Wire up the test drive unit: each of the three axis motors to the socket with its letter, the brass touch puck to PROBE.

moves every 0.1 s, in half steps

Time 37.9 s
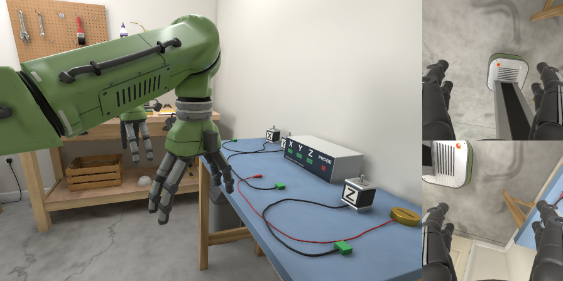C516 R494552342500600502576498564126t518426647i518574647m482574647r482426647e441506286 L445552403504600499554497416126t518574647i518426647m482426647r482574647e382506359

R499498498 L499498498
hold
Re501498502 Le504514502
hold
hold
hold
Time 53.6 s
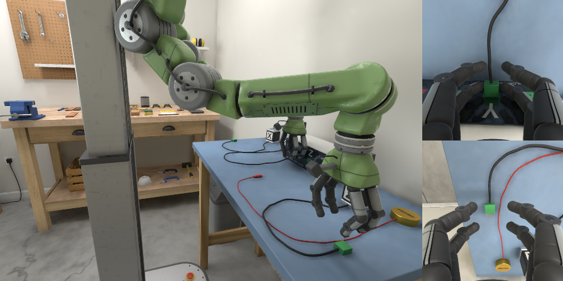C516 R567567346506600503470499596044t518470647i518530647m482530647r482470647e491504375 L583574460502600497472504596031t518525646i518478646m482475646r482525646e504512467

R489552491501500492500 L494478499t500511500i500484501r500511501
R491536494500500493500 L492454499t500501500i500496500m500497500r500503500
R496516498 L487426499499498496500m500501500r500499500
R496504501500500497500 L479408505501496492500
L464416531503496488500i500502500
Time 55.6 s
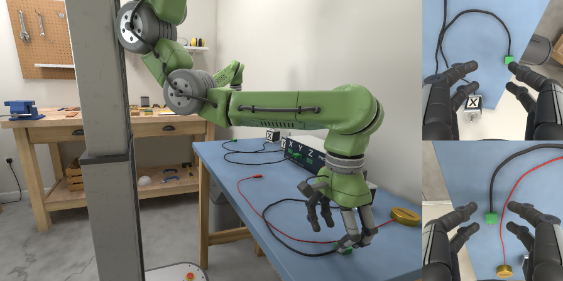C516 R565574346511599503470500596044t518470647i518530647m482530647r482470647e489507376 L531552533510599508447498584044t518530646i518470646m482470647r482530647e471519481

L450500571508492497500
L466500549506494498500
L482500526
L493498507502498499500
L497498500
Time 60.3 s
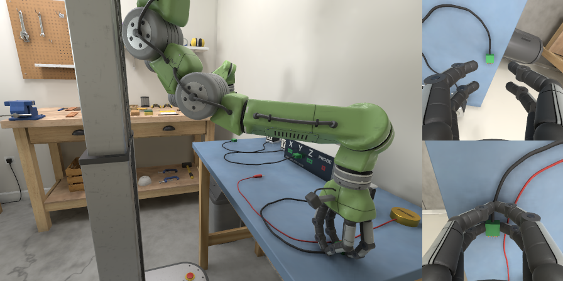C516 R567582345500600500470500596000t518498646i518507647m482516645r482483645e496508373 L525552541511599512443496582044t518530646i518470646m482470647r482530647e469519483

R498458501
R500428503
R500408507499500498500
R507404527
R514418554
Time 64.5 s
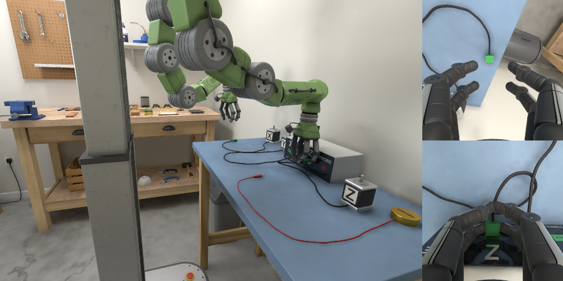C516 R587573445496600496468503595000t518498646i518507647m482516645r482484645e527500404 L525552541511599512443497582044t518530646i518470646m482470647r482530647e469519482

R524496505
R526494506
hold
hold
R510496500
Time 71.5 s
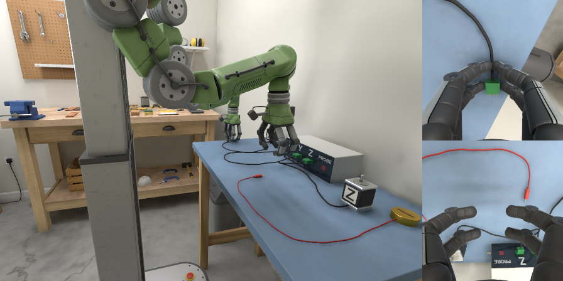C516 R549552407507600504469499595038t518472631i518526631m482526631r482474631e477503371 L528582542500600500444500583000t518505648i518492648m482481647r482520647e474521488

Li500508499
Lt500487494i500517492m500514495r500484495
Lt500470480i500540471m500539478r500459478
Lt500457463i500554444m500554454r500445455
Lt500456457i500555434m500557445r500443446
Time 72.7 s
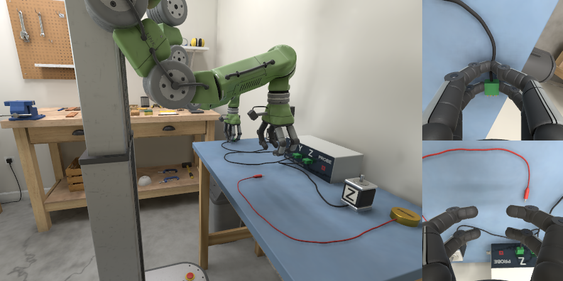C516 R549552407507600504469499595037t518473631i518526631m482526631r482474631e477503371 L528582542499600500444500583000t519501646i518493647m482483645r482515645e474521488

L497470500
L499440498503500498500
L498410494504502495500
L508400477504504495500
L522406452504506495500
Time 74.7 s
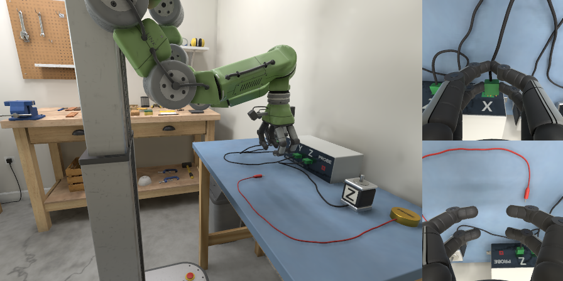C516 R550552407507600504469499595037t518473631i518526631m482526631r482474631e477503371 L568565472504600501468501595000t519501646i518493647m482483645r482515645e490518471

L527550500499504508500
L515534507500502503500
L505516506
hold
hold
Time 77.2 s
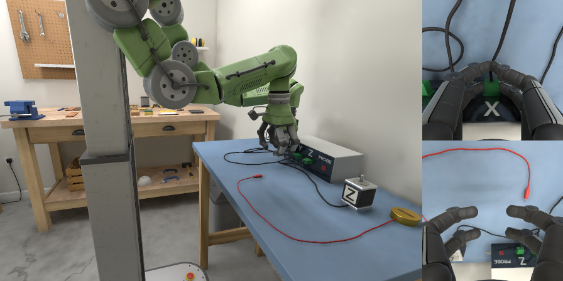C516 R550552407507600504469499595037t518473631i518526631m482526631r482474631e477503371 L579573474499600500473500596000t519501645i518493647m482483645r482515645e502513472

hold
hold
L496498501
hold
hold
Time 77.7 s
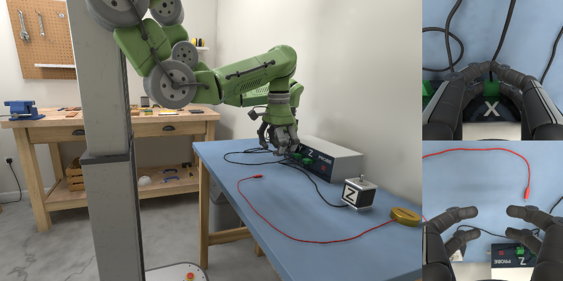C516 R550552407507600504469499595037t518473631i518526631m482526631r482474631e477503371 L579573474499600500473500596000t519501645i518493647m482483645r482515645e502513472

hold
R488500514500500497500 L494498499t499460464i500555441m500555451r500447452
R475502530e499518491 Lt499479483i500538470m500540475r500462475e498500501
R460504551 Lt500512499i500501495m500506497r500496497
R454508566503500500500 Lt500529501i500477499m500487501r500515501
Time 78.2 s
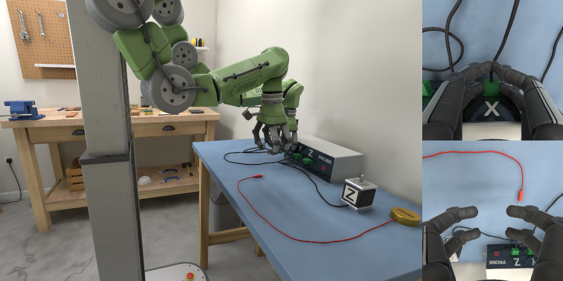C516 R546553412508600504469499595037t518473631i518526631m482526631r482474631e476505369 L579573474499600500473500596000t518504645i518494646m482482646r482516645e502513472

R450522574507500500500 Lt500530501i500471500m500485501r500517501
R455538570509500499500 L494496499t500525502i500474503m500484501r500518502
R467556556510500493500 L494484499t500508500i500489501m500492500r500508501
R481570539511500487500 L490470497t500499500m500498500r500502500
R494580522507500485500 L486446495501500494500m500502500r500498500
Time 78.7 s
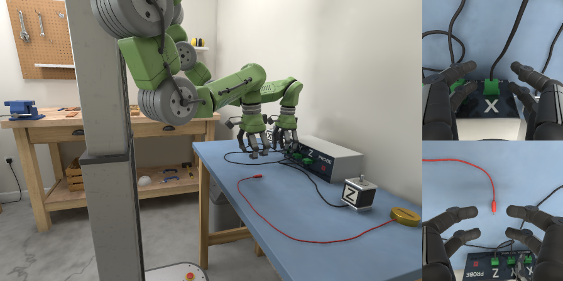C516 R536564428513599509469495595037t518473631i518526631m482526631r482474631e477511365 L578570474499600500473500596049t519533646i518468646m482467646r482533647e501513472

R500578510502500486500 L485426496501500487500i500501500
R501562504498500487500 L470420500501500477500
R501544502495502489500 L453426507501500467500
R501522502 L427452516503500463500
L412476525504498468500
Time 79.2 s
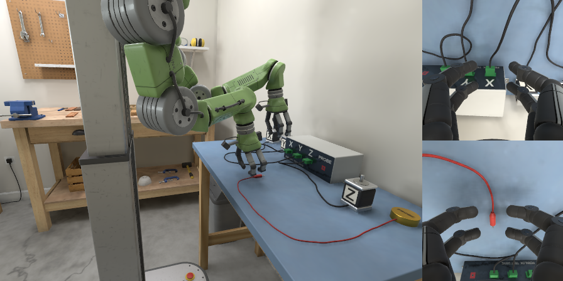C516 R537578430522597507470500595037t518473631i518526631m482526631r482474631e477515363 L569553475522598501474505596047t519531646i518469646m482469647r482531647e483519472

L404492528504498478500
L407498528503500488500
R500500500 L408502527504500502500
L411500527503500515500
L414500525501498519500
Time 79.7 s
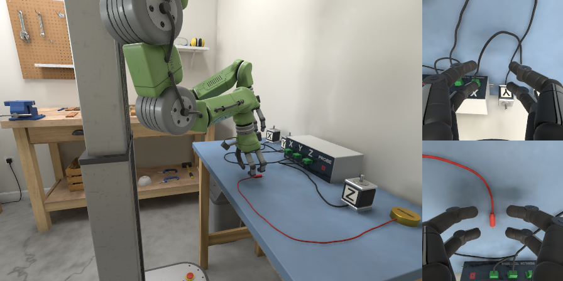C516 R537578430522597507470500595037t518473631i518526631m482526631r482474631e477515363 L546552482529596504474504596046t519531646i518469646m482469647r482531647e458523471

L423500524501498519500
L440500519501500514500
L459500512500500507500
L479502505
hold
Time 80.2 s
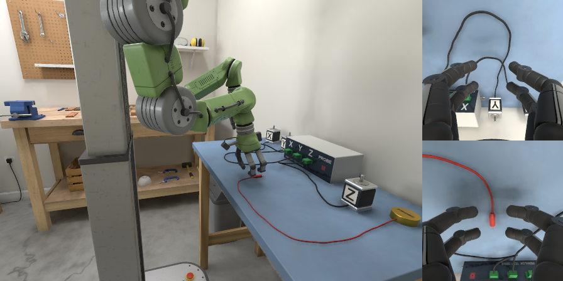C516 R537578430522597507470500595037t518473631i518526631m482526631r482474631e477515363 L532552486520598504473502596046t519531646i518469646m482469647r482531647e451522469

L497500500
hold
hold
hold
L500500500
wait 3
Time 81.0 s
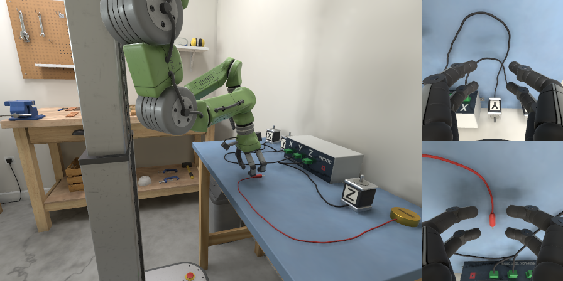C516 R537578430522597507470500595037t518473631i518526631m482526631r482474631e477515363 L532552486520598504473501596046t519531646i518469646m482469647r482531647e451521469

R504514499495500511500t500506500i500495500m500495500r500505500
R508530501494500522500
R511536502491500529500i500495500m500495500r500505500 L500500500
R508534501490500527500t500502500i500495500m500495500r500505500
R506522501494500519500t500501500i500495500m500495500r500505500
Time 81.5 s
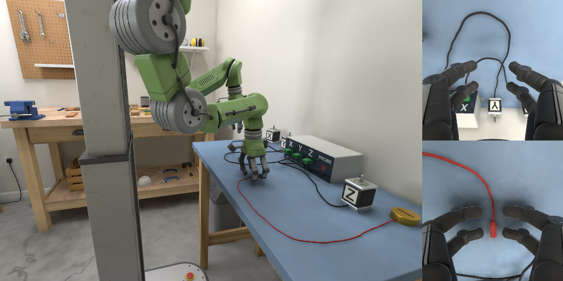C516 R539585430505600501470500595026t518479631i518521631m482521630r482479631e484517372 L532552486520598504473501596046t519531646i518469646m482469647r482531647e451522469

R500512500498500511500t500502500i500495500m500495500r500505500
R499504498499500506500t500503500i500495500m500495500r500505500
Rt500503500i500495500m500495500r500505500
R497500500t500504500i500495500m500495500r500505500
Rt500504500i500495500m500495500r500505500
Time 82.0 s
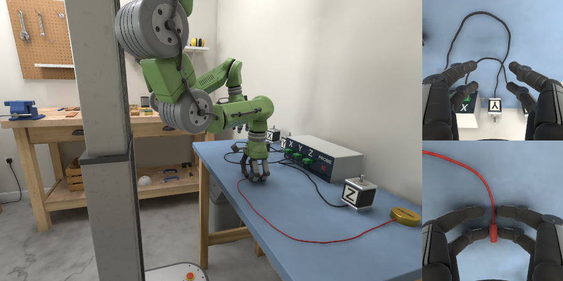C516 R539587430500600500470500595015t518483631i518514631m482514630r482486631e486517375 L532552486520598504473501596046t519531646i518469646m482469647r482531647e451522469

Rt500504500i500495500m500495500r500505500
Rt500504500i500495500m500501500r500499500
Rt500504500i500495500m500501500r500499500
Rt500504500i500495500
Rt500504500i500495500
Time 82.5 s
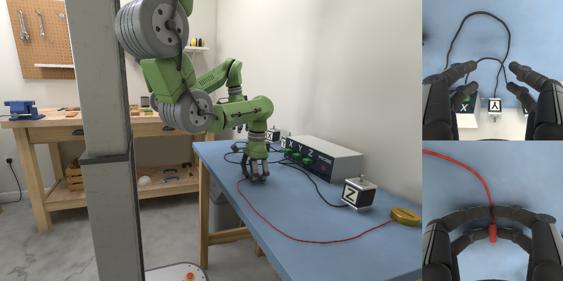C516 R539587430500600500470500595002t518489631i518507631m482513631r482487631e486517375 L532552486520598504473501596046t519531646i518469646m482469647r482531647e451522469

Rt500504500i500495500
Rt500504500i500495500
Rt500505500
Rt500500499i500498499m500499500r500501500
Rt500503497i500494496m500495498r500505498
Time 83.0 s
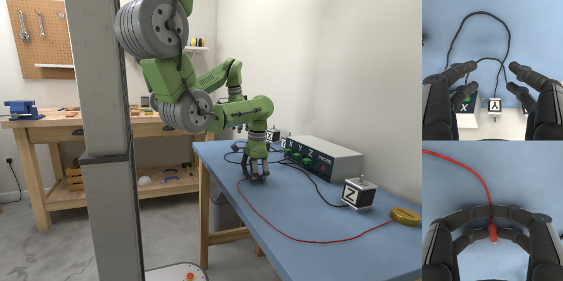C516 R539586430500600500470500595000t518492632i518505632m482513631r482487631e486517375 L532552486520598504473501596046t519531646i518469646m482469647r482531647e451522469

Rt500506495i500490493m500491495r500509495
Rt500508495i500488492m500489494r500511494
hold
hold
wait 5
R499484498t500514490i500479484m500481488r500520488
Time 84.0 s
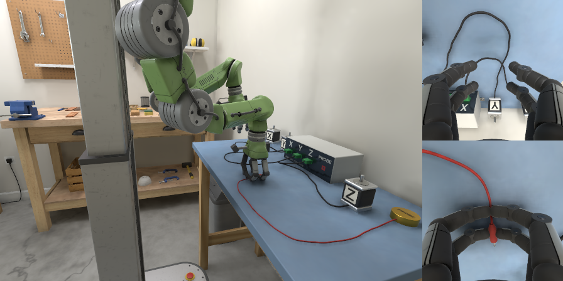C516 R539587430500600500470500595000t518492631i518504631m482511630r482489630e486517375 L532552486520598504473501596046t519531646i518469646m482469647r482531647e451522469

R499464498t500523481i500468469m500470474r500531474
R500438500504500495500t500527474i500464457m500465464r500535464
R502420499509500491500m500465465r500535465
R515412494514500485500t500527474i500463457m500464465r500536465
R533416491518500480500m500464466
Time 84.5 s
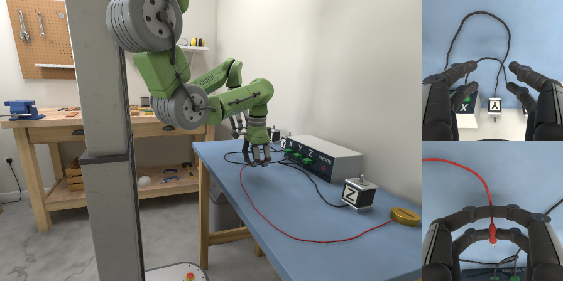C516 R540571430506600506470496595000t519494630i518504631m482510629r482490629e482514372 L532552486520598504473501596046t519531646i518469646m482469647r482531647e451522469

R559436486518500474500i500462457
R580460484518500470500t499527473m500464465r500537465e486496498
R591484483511502475500
R595498485504502482500t499527473m500463465
R595508488495500496500t498527473i500461456r500538464
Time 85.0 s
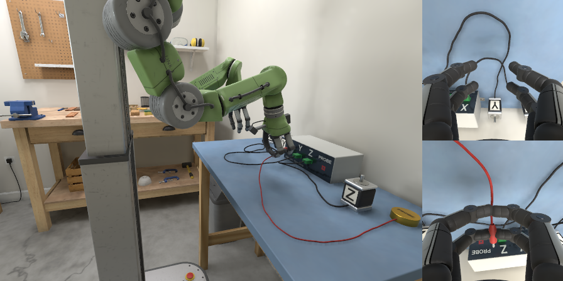C516 R561561426526595518469491594000t521495630i518505631m482510629r482490629e482514373 L532552486520598504473501596046t519531646i518469646m482469647r482531647e451521469

R593516489487500509500
R585526495482502520500m500462464
R573536499483502527500m500462463r500538463
R557546503484500529500
R542550504486500525500
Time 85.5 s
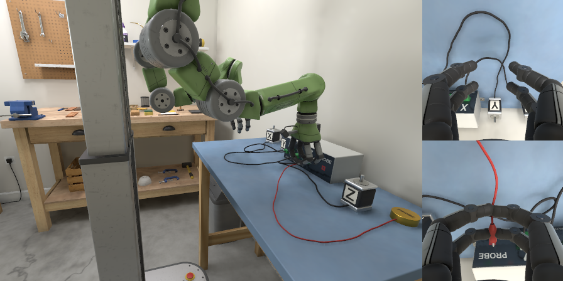C516 R581570425508600505470498595000t522495630i518504631m482510630r482490630e508511387 L532552486520598504473501596046t519531646i518469646m482469647r482531647e451521469

R526544506489500515500
R515532504495500506500
R506518501
hold
hold
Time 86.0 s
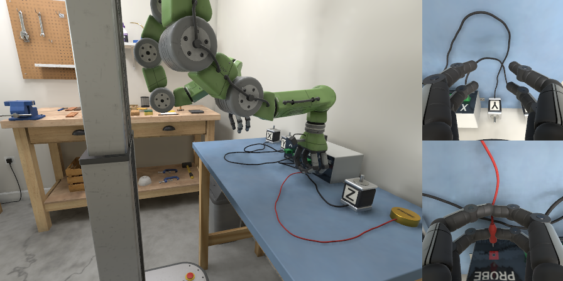C516 R585577426500600500470500595000t522495630i518504631m482510630r482490630e516510391 L532552486520598504473501596046t519531646i518469646m482469647r482531647e450521469

hold
hold
hold
hold
hold
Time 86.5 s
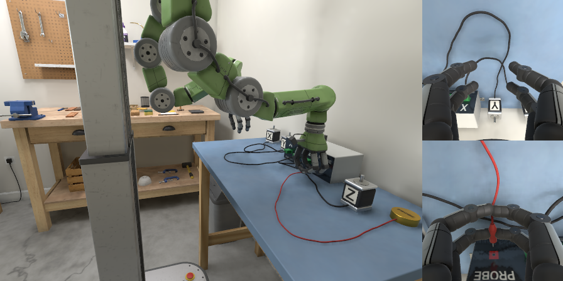C516 R585577426500600500470500595000t522495630i518504631m482510630r482490630e516510391 L532552486520598504473501596046t519531646i518469646m482469647r482531647e450521469

R497498500
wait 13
R500498500
R511498505500502503500
R523496508500504503500
R527496510
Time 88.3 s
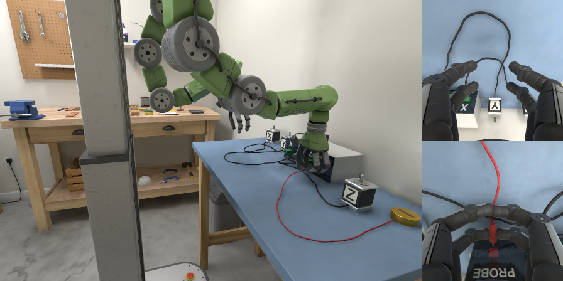C516 R588577427499600500471500596000t522495630i518504631m482510630r482490630e519509393 L532552486520598504473501596046t519531646i518469646m482469647r482531647e450521469

R520498508500502500500
R516496505
R512496503
R515496504
R518496504
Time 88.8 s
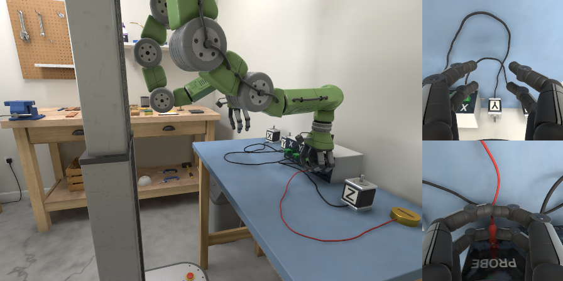C516 R592577428499600500472500596000t522495630i518504631m482510630r482490630e524507395 L532552486520598504473501596046t519531646i518469646m482469647r482531647e450521469

R519496506r500538462
R522494506
R519494506
hold
hold
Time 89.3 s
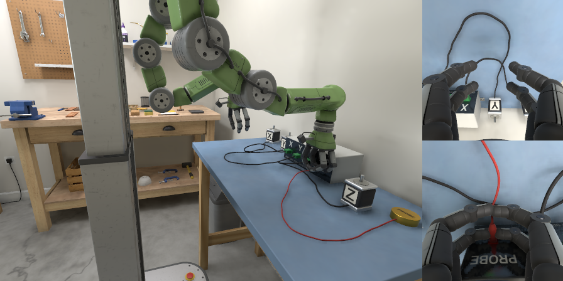C516 R593577429499600500472500596000t522495630i518504631m482510630r482490630e526506395 L532552486520598504473501596046t519531646i518469646m482469647r482531647e451521469

R508496501
R503498500
R497498500
R492500499
R492500499
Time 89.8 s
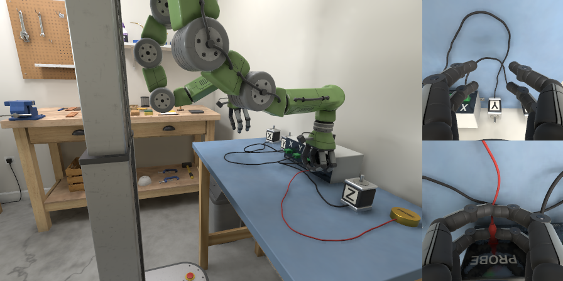C516 R593577429499600500472500596000t522495630i518504631m482510630r482490630e525507395 L532552486520598504473501596046t519531646i518469646m482469647r482531647e451521469

hold
hold
Rt496525476i500464461m500465467r500536467
Rt497513487i500480481m500479484r500521484
Rt497495497i500505496m500502498r500499498
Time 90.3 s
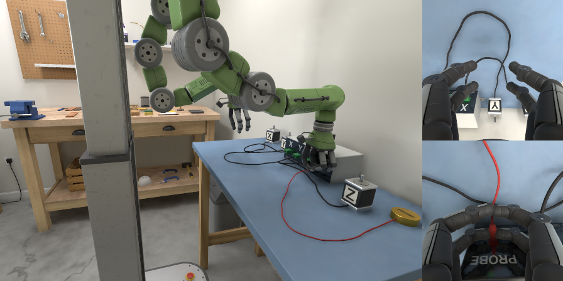C516 R593577429499600500472500596000t522496630i518505632m482510630r482490630e524507395 L532552486520598504473501596046t519531646i518469646m482469647r482531647e450521469

Rt496480507i500490495m500492497r500508497
Rt498488503i500480489m500476490r500526490
Rt499500496m500474490r500527489
R493502497t500502497i500518503m500506501r500496500
Rt500499496i500531502m500514498r500489497
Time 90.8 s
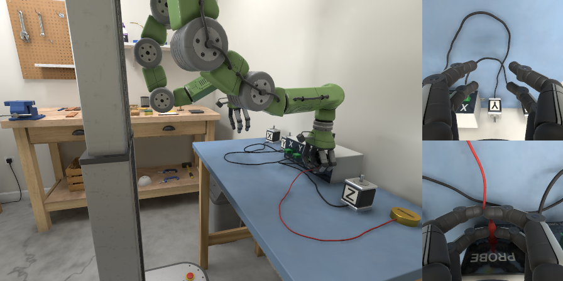C516 R593576429500600500472500596000t518482632i518498628m482509633r482488634e524507395 L532552486520598504473501596046t519531646i518469646m482469647r482531647e450521469

Rt500497497i500534502m500516497r500488496
Rt500496499i500517501r500488497
R497488500t500498501i500502501m500503500r500497500
R494472499i500494501m500498501r500501501
R492448496t500500501r500503501
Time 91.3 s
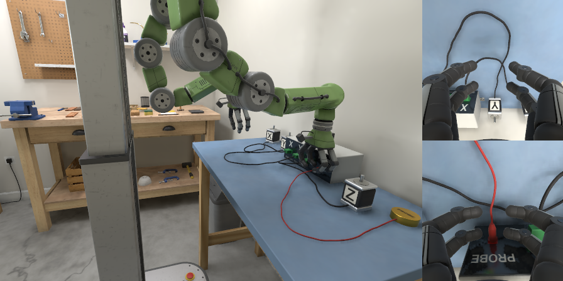C516 R592575429499600500472500596029t519479631i518524631m482523630r482477630e523507394 L532552486520598504473501596046t519531646i518469646m482469647r482531647e450521469

R489422495502500496500
R481408494505500489500m500499500
R467404489510500483500
R447420482512500479500
R421448473514500475500
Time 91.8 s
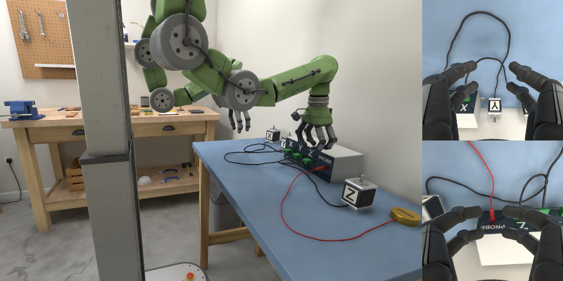C516 R586554427511599506472497596025t519480631i518521631m482521631r482479630e512507389 L532552486520598504473501596046t519531646i518469646m482469647r482531647e450521469

R403472469514500475500e370524436
R400482468514500475500e363518431
R416486472514500475500
R438494479512500479500
R462496488509500486500
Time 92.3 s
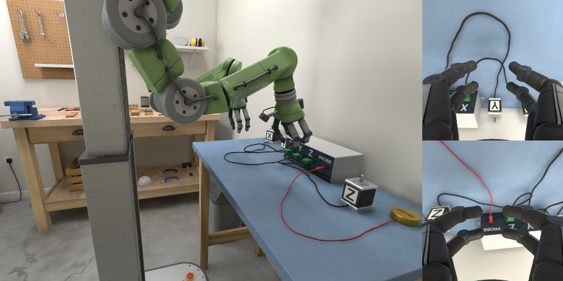C516 R565548420532593518470492595025t519480631i518521631m482521631r482479630e481511373 L532552486520598504473501596046t519531646i518469646m482469647r482531647e451521469

hold
R497500500
hold
hold
hold
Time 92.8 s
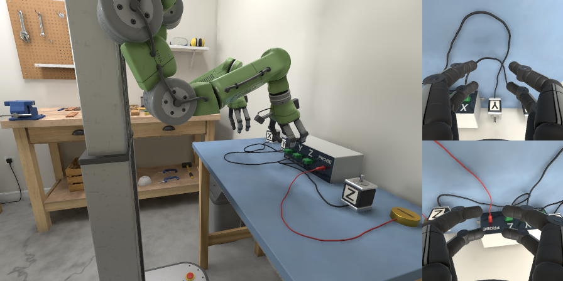C516 R564548419534592520470491595025t519480631i518521631m482521631r482479630e477511371 L532552486520598504473501596046t519531646i518469646m482469647r482531647e451521469

hold
hold
hold
hold
hold
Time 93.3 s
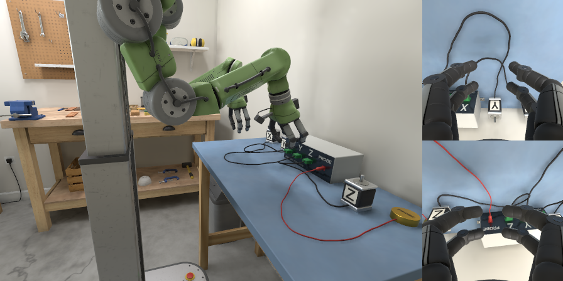C516 R563548419534592520470491595025t519480631i518521631m482521631r482479630e477511371 L532552486520598504473501596046t519531646i518469646m482469647r482531647e451521469

hold
hold
hold
hold
hold
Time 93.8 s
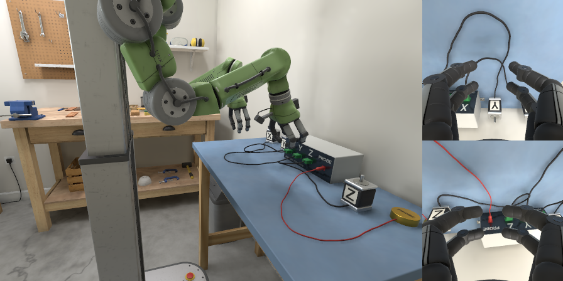C516 R563548419534592520470491595025t519480631i518521631m482521631r482479630e477511371 L532552486520598504473501596046t519531646i518469646m482469647r482531647e451521469

done
